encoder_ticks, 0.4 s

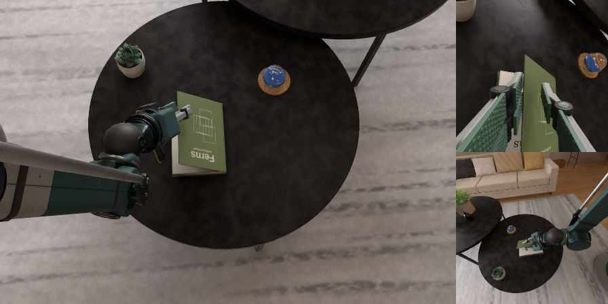R joints -33 64 166 -14 51 -15, 867 465 478, 63 17 -76, 65 -65 39, 30. Torso joints 28. Camera 566 30 1575, 26 23 -94, 67 -75 1
1678,2774,3934,1886,2633,1879,30,28

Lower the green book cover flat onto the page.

1606,2828,3901,1708,2790,1982,30,28
